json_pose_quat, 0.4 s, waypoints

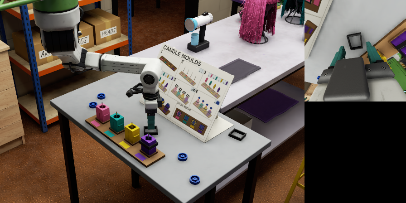R 673 -62 916, 0 0 -100, -63 -77 0, 67. Base. Camera -291 -1131 1944, 57 62 -54, 74 -67 0
{"arm": {"position": [0.673, -0.062, 0.916], "rotation": [0.000, -0.942, 0.336, 0.001], "gripper": 0.067}, "base": [0.000, 0.000, 0.000]}

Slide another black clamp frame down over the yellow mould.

{"arm": {"position": [0.673, -0.062, 0.887], "rotation": [0.000, -0.943, 0.332, 0.001]}}
